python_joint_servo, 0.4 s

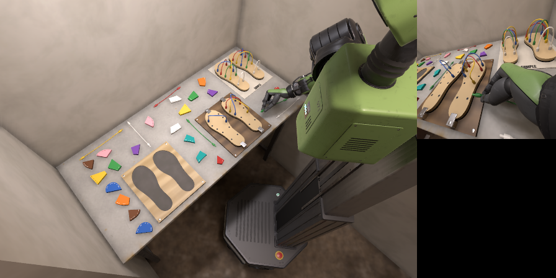R joints -45 36 59 40 101, 130 -416 52, 43 61 -66, 73 -67 -14, 0, tips 15 38 125, 17 52 126, 6 44 67, -10 41 60. Torso joints 917. Base. Camera 335 383 1105, 5 -49 -87, -99 -11 1
arm.servo_j([-0.779, 0.630, 1.024, 0.694, 1.757])
arm.gripper.move(0.000)
arm.move_thumb(0.015, 0.038, 0.125)
arm.move_index(0.017, 0.052, 0.126)
arm.move_middle(0.006, 0.044, 0.067)
arm.move_ring(-0.010, 0.041, 0.060)
torso.move(0.917)
base.move(0.000, 0.000, 0.000)

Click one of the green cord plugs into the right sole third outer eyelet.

arm.servo_j([-0.959, 0.870, 1.201, 0.838, 1.965])
arm.move_thumb(0.016, 0.049, 0.122)
arm.move_index(0.018, 0.042, 0.123)
arm.move_middle(0.006, 0.044, 0.066)
arm.move_ring(-0.010, 0.042, 0.059)
